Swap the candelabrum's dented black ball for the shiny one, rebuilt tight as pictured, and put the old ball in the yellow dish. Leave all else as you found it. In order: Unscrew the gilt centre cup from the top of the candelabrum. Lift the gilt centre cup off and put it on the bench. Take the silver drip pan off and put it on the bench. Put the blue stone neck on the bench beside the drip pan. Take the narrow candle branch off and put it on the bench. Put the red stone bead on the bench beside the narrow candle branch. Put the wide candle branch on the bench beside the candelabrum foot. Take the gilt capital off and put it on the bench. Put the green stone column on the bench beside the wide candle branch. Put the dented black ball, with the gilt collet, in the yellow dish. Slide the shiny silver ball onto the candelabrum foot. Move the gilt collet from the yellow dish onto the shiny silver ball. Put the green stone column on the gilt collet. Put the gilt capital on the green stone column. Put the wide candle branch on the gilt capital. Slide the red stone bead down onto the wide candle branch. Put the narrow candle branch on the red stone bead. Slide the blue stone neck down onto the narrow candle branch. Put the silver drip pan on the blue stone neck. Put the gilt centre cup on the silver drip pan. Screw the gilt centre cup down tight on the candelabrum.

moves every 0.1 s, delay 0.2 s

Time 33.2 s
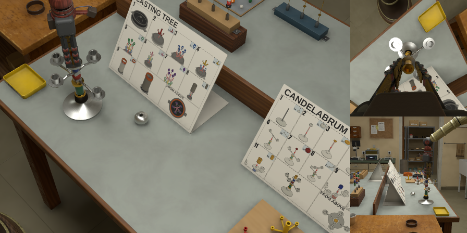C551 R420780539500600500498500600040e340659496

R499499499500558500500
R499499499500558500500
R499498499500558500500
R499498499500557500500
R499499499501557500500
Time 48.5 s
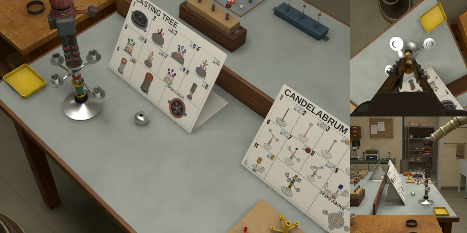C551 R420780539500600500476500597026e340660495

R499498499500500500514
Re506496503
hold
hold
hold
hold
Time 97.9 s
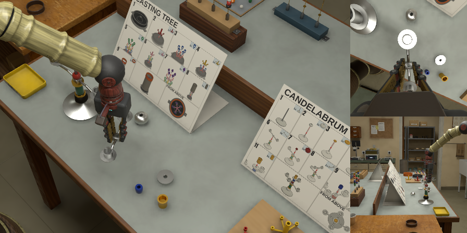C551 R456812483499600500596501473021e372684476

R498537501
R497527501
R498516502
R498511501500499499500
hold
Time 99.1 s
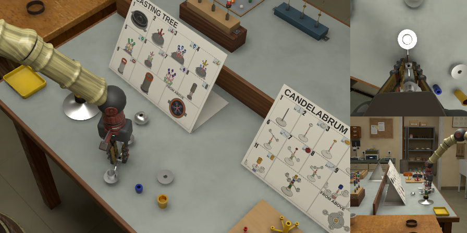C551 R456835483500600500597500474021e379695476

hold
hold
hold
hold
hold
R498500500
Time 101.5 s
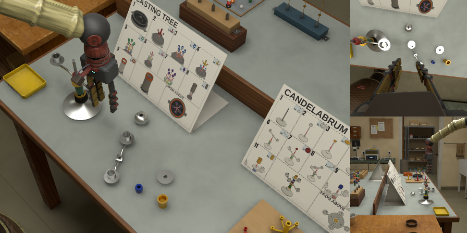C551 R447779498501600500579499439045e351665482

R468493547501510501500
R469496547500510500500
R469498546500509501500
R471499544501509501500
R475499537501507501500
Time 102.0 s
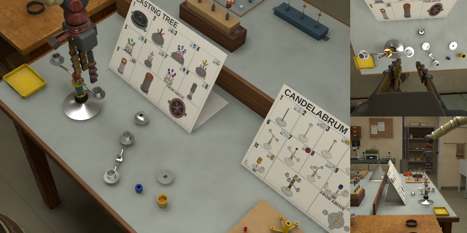C551 R431774522501600499566499425045e342660490

R480498530501506500500
R486498520501504500500
R491499511
R495499504501501501500
hold
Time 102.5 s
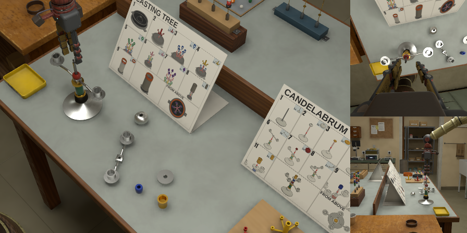C551 R421774538501600499558499418045e338659494

hold
hold
R500503499
R500510499
R499521499
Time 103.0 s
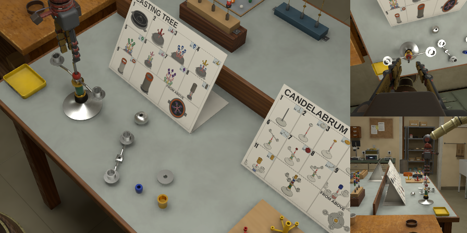C551 R420775539500600500557500418045e338659494

R499530499
R499536499
R499536499
R499531499
R499523499500500499467
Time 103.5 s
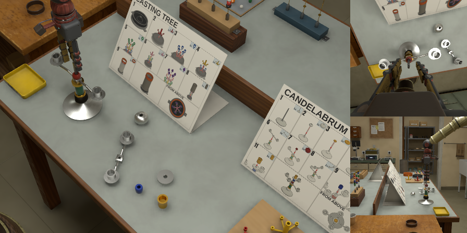C551 R421789539499600500557500418045e344665497

R499515499
R499510498
R499503499
R499500499
hold
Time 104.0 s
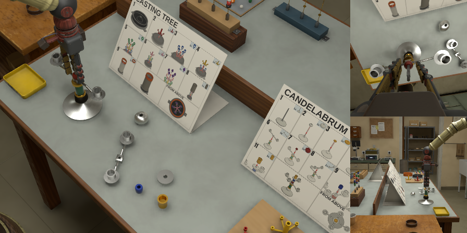C551 R420799539500600499557500418040e346668499

hold
hold
hold
R500491499
R500483499
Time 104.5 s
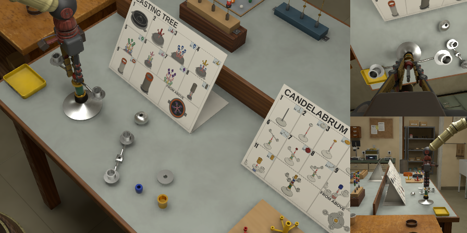C551 R420800539500600500557500418026e346668499

R500472500
R499466499
R499461499
R499459499
R500457498
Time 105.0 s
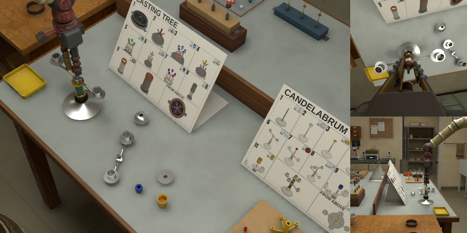C551 R420788539500600500557500418025e341663496

R504455495500501501500
R514459483500503501500
R525469470500505500500
R533483460500507500500
R537493455500508500500
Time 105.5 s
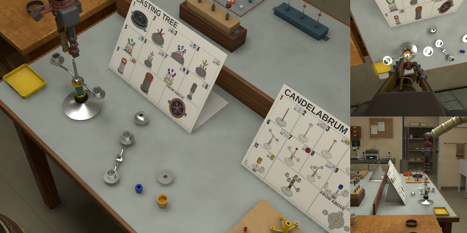C551 R424767534500600500555500416025e338658491

R538499453500508500500
R537499453499508499500
R536499454499508499500
R536499455499508499500
R536503455499508499500
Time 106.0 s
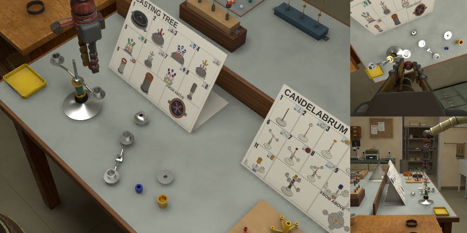C551 R443765512499600500542501409025e349662484

R536508456499509499500
R534516458500510499500
R531524461500510499500
R527534466499511499500
R522542472499511499500
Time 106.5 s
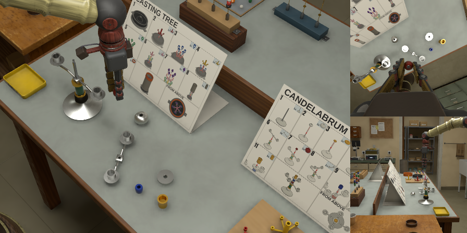C551 R463770489499600501527501404025e365673476

R515549480499510499500
R510553487499510499500
R505556493499509498500
R501558497500509499500
R498557500500508499500
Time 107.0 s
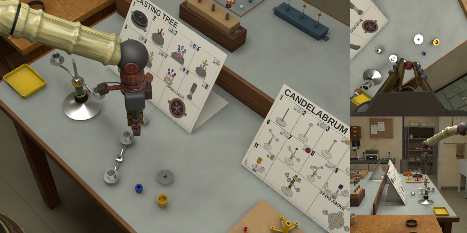C551 R473794477499600500509500400025e377687473

R497557501500508499500
R497553502500507499500
R497548502500506499500
R498536501500505499500
R498526501500504499500
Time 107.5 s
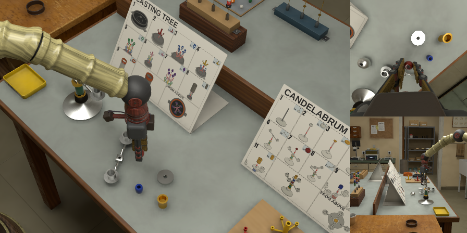C551 R473823477499600500495500400025e385700473

R498517501
R498511501
R498505500
hold
hold
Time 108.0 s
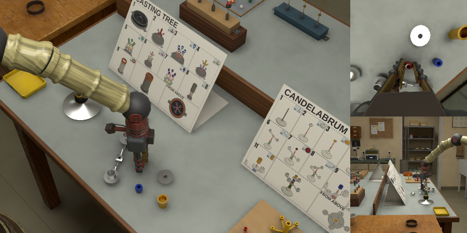C551 R473835477500600500491500400025e387706473

R498501500500500500516
hold
hold
hold
hold
hold
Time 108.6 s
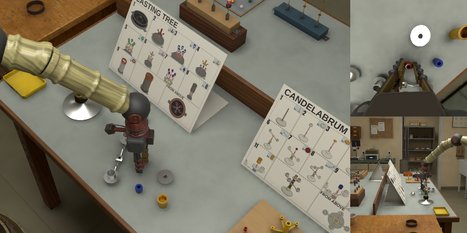C551 R473835477500600500491500400029e387706473

hold
hold
hold
hold
R498492501
R499484501
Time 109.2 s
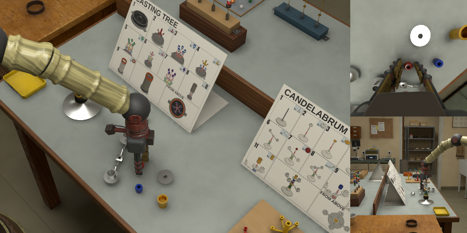C551 R473835477500600500491500400041e387706473

R499469501500501500500
R499457500500503500500
R499446500500506500500
R498443500500508500500
R497442502500509500500
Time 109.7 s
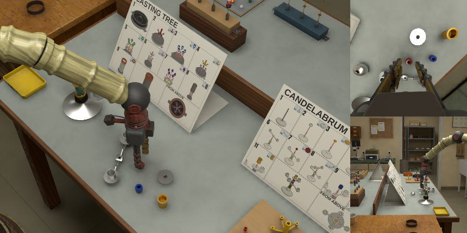C551 R473819477500600500486500401041e382696473

R496442505500509501500
R491444510500510501500
R487446515500510501500
R480450523500511501500
R475456529500512501500
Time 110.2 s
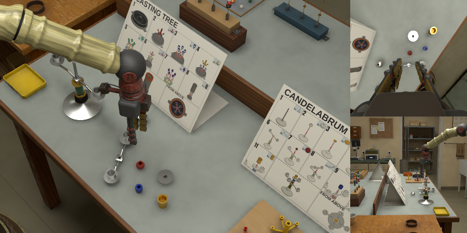C551 R470791480500600500470500405041e373682474

R470466535500512501500
R467474539500511501500
R464483542500510501500
R462489543500510501500
R462494543501509501500
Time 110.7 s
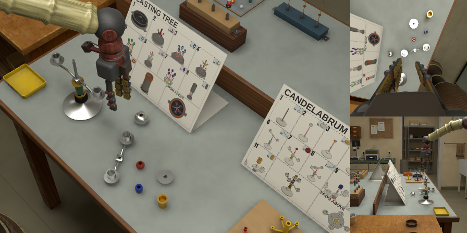C551 R455776498500600499451500413041e358669481

R462497543501509500500
R462498544501508500500
R462498544500508501500
R463498543500508501500
R464499541501508501500
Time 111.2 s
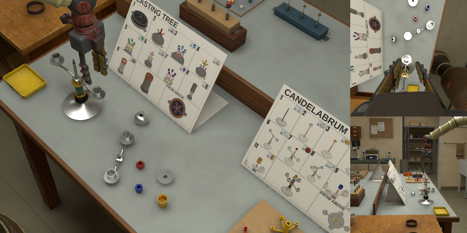C551 R436774520501600499438500422041e346662489

R468498535501507501500
R475498528501506501500
R483498519501504500500
R490499511
R495499504501501501500
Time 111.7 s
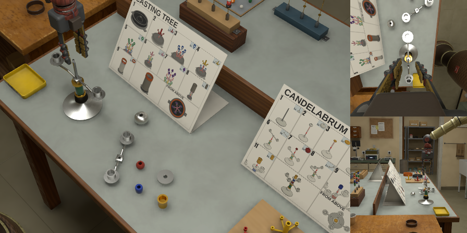C551 R422775537500600499429500429041e338659494

R498499500
hold
hold
R499504499
R499511499
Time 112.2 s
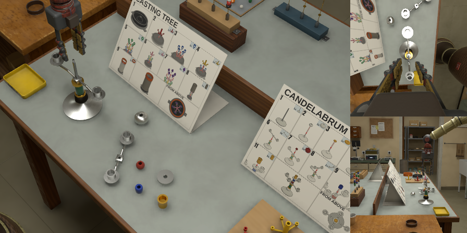C551 R421775539499600500429500430042e338659494

R499524498
R499535498
R499543499
R500542499500500499500
R499536499
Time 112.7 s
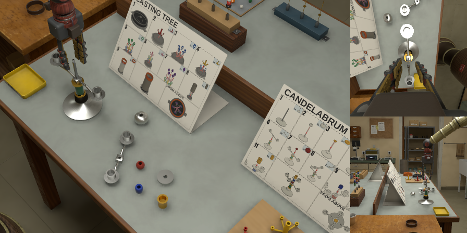C551 R420789539499600500429499430041e343664497

R499527499500500499471
R498518499
R499511499
hold
hold
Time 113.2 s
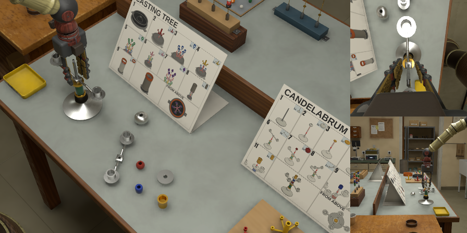C551 R420803539500600500429500430035e348669500

hold
hold
hold
hold
R499493499
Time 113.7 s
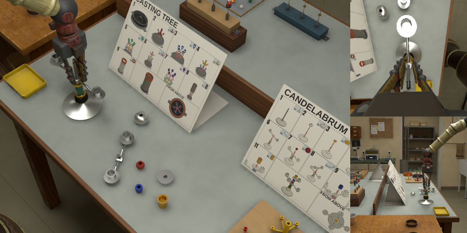C551 R420803539500600500429500430021e348669500

R499485499
R499473499
R499465499
R499461499
R499461499
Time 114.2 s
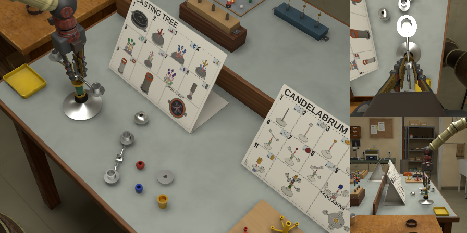C551 R420795539500600500429500430021e344666498

R500461499
R500460498
R499456495
R499454488
R498464472
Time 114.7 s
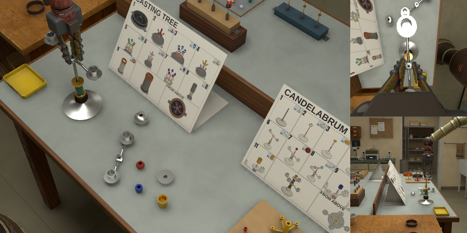C551 R420775538500600500429500430021e337659494

R497479457
R496496448
R496508446
R496521450
R496530456
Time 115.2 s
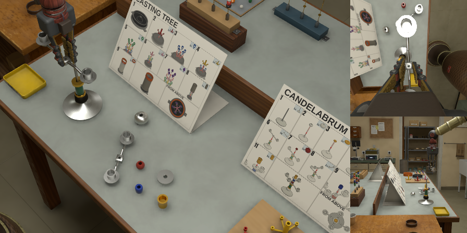C551 R419767517500600501429500430021e330654484

R496540465
R497546474
R497551483
R497553489
R498553494
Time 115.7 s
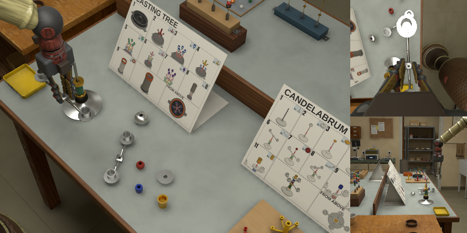C551 R418789501499600500429499430021e336658480

R497554497
R498554500
R498553501
R498549501
R498542500
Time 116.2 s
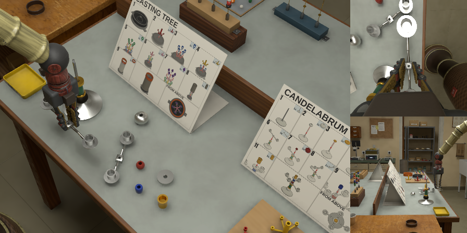C551 R418817499499600500429499430021e351670483

R499532500
R498523501
R499515501
R498510501
hold
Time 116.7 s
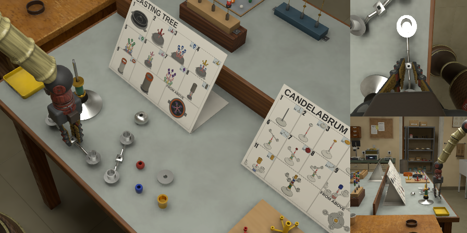C551 R418834499499600500429499430021e360679485

R498500500
hold
hold
R499499500500500500514
hold
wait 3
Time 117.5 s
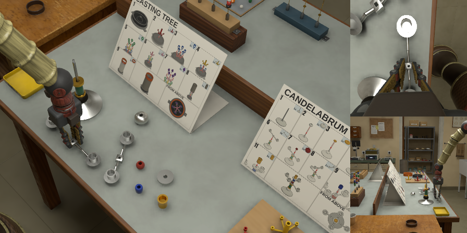C551 R418835499500600500429500430021e360680485

hold
hold
hold
hold
hold
hold
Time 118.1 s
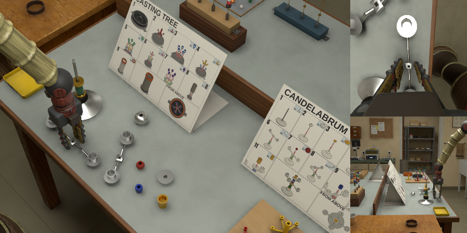C551 R418836499500600500429500430035e360680485

hold
R499499501
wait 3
R498494501
R498486501
R499472500500498500500
R499461499500497500500
R500451500500494499500
R500447501500492500500
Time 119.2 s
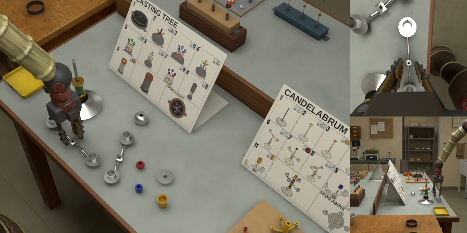C551 R417826499500600500430500428036e355674484

R500445502500491500500
R500445504500490501500
R500446509500489501500
R501447515500488501520
R502451523500488500500
